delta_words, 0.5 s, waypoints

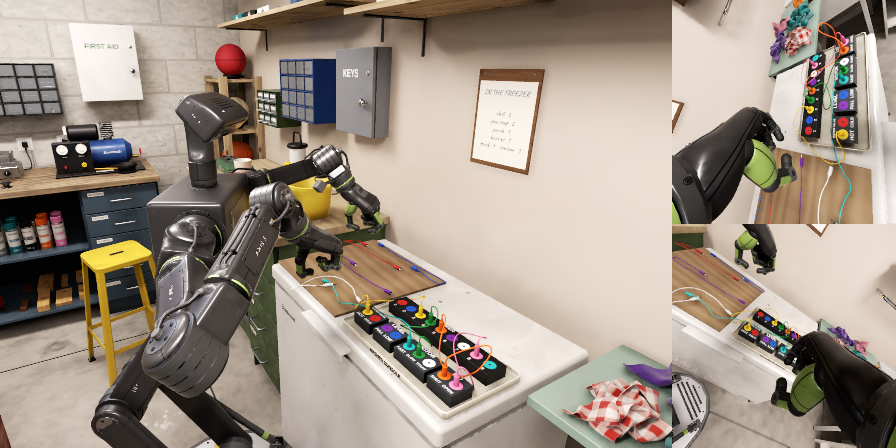R -36 415 820, -3 99 12, 86 -4 51, 12, tips 18 28 106, 18 66 107, 6 44 74, -10 41 66, -22 39 59. L 77 428 1101, 4 98 19, -93 -4 37, 12, tips 18 -28 106, 18 -66 108, 7 -44 74, -10 -40 66, -22 -39 59. Base. Camera 686, 0 34 94, 100 0 0

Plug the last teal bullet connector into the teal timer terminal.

R right 98 down 31 away 138 tipaway 4 ccw 1 tipleft 1 open 1i500500500m500500500r500500500l500500500 L left 54 up 51 away 149 tipnear 5 cw 4 tipleft 2 open 1t500500500i501500500m500500500r500500499l500500499 B500500500
